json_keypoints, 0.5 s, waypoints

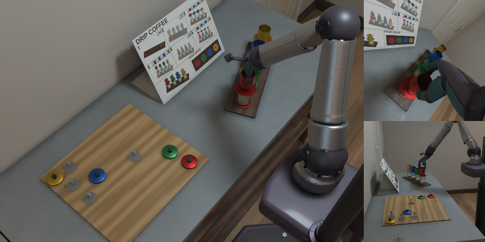R 477 -268 1032, 0 0 -100, 56 -83 0, 47, tips 15 15 125, 23 77 126, 6 76 125, -10 43 56, -22 41 51. Base. Camera -35 720 2180, 39 -46 -80, -76 -65 0
{"arm": {"points": [476.8, -267.6, 1152.0, 457.9, -240.5, 1032.0, 495.5, -295.6, 1032.1], "thumb": [14.7, 15.0, 124.6], "index": [23.5, 77.0, 125.7], "middle": [6.1, 76.5, 125.0], "ring": [-9.9, 43.2, 55.7], "little": [-21.7, 41.2, 51.0]}, "base": [0.0, 0.0, 0.000]}

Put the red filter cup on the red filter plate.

{"arm": {"points": [474.9, -269.2, 1150.2, 460.2, -247.7, 1030.2, 489.4, -290.9, 1030.2], "thumb": [15.4, 29.9, 122.6], "index": [22.5, 68.6, 124.7], "middle": [6.1, 68.9, 123.3], "ring": [-10.0, 43.5, 55.5], "little": [-21.0, 40.4, 51.7]}, "base": [-0.1, -0.1, 0.000]}
